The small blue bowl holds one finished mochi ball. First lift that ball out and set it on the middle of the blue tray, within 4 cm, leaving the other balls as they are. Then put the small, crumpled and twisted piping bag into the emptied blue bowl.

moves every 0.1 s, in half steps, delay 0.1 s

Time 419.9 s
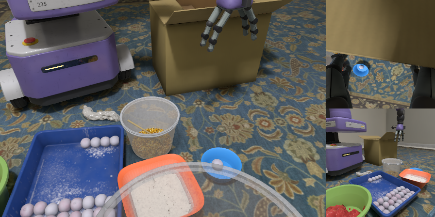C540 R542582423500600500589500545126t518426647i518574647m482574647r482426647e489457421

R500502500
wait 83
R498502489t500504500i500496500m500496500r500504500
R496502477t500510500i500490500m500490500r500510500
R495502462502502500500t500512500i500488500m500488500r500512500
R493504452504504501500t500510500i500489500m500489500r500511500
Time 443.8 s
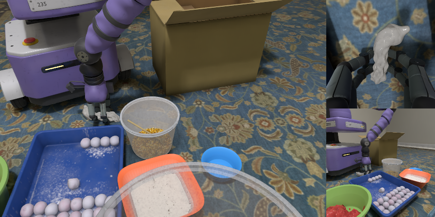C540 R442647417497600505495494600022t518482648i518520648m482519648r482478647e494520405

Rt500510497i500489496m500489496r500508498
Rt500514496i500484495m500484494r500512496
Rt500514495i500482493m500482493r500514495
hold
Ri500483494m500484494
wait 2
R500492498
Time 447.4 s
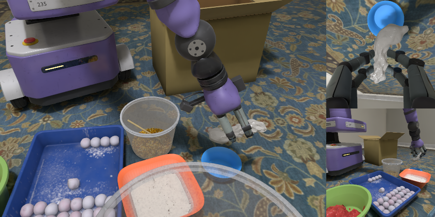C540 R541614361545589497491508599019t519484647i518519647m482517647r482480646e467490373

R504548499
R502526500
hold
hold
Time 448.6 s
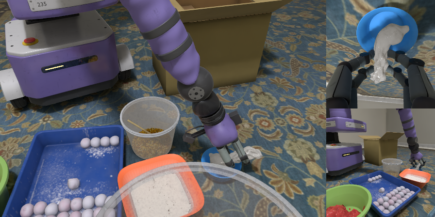C540 R543636361547588496491509599019t519484647i518519647m482517647r482480646e470512374

R500524500
R500514500
hold
hold
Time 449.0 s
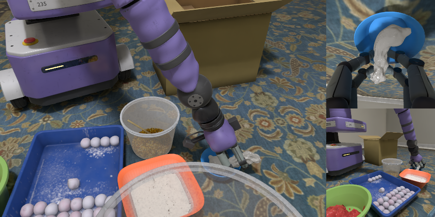C540 R543639361547588496491509599019t519484647i518518647m482517647r482480646e469516374

R500506500
hold
hold
Rt500508497i500488495m500490496r500509497
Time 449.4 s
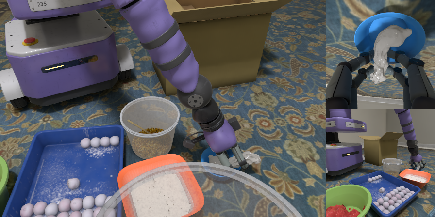C540 R543640361547588496491509599019t519484647i518518647m482516647r482480646e469516374

Rt500499499i500499498m500500499r500501500
Rt500492499i500506499m500508500r500495500
Rt500491500i500508500m500509500r500494501
Rt500491500i500509500m500509500
Rt500493500i500505500m500505500
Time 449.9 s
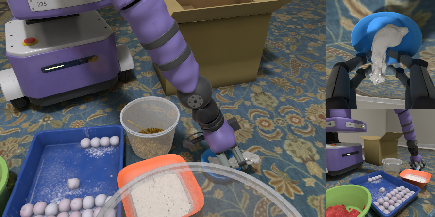C540 R543640361547588496491509599031t519477646i518524646m482523646r482475646e469516374

Rt500494500i500501500m500502500
hold
Rt500501500i500498500m500497500r500505499
Rt500506499i500493498m500492498r500510497
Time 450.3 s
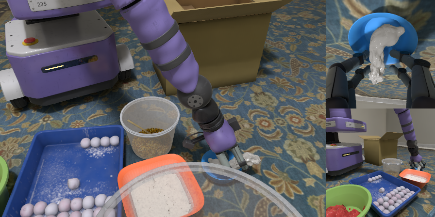C540 R543640361547588496491509599038t519472646i518526646m482526646r482473647e469516374

Rt500510498i500488497m500487497r500515496
Rt500500501i500502501m500502501r500498501
Rr500493502
R498494500t500491502i500512502m500512502r500487502
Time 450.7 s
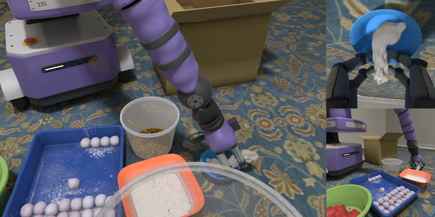C540 R543640361547588496491509599028t519477646i518521645m482521646r482480646e469516374

R496482499t500492500i500508500m500508500r500492500
R494472501t500495500i500505500m500505500
R492464501t500499500i500501500
R489450502
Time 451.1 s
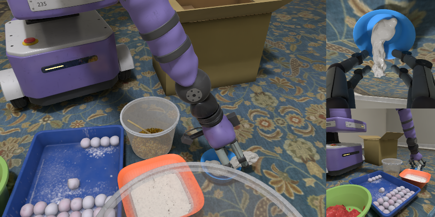C540 R542635361547588496491509599045t519469646i518530646m482530647r482470646e470511374

R487434502
R487424502
R488424500
R488438500
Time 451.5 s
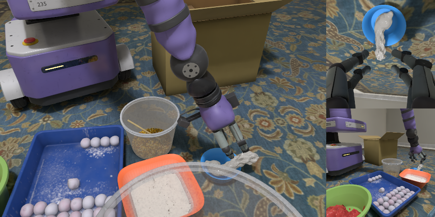C540 R539620361547588496491509599044t519470647i518530647m482530647r482470646e471496375

R492458501
R498478502
R500494502
R500500500
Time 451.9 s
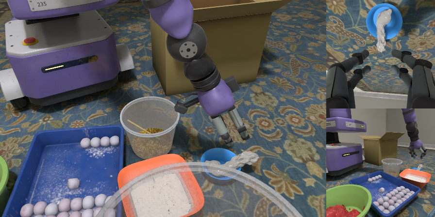C540 R538611361547588496491509599044t519470647i518530647m482530647r482470646e468485374

hold
hold
hold
hold
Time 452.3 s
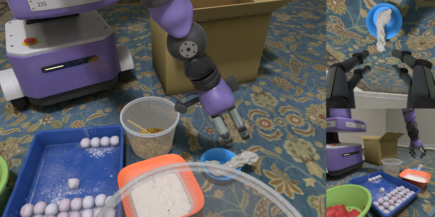C540 R538611361547588496491509599044t519470647i518530647m482530647r482470646e468485374

hold
hold
hold
hold
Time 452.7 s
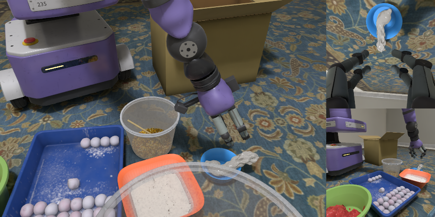C540 R538611361547588496491509599044t519470647i518530647m482530647r482470646e468485374

done
